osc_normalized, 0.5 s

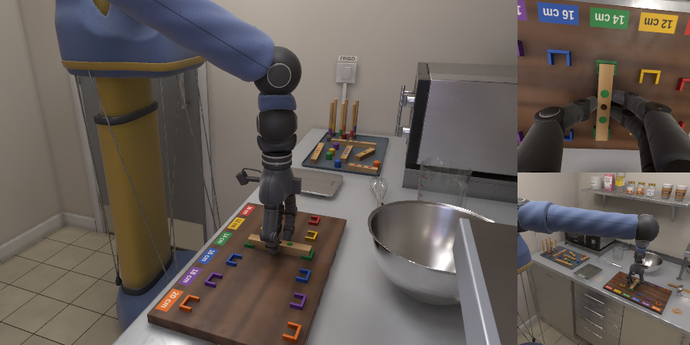R 653 -668 46, 2 3 -100, 8 100 3, 17, tips 0 -20 176, 15 20 178, -15 20 178. Base. Camera 808 -1371 498, -25 89 -38, 96 27 0

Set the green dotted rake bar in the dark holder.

[-0.003, -0.005, 0.013, 0.000, 0.000, 0.000, 0.67, 0.000, -0.090, 0.020, 0.000, 0.075, 0.015, 0.000, 0.075, 0.016, 0.000, 0.000, 0.000]
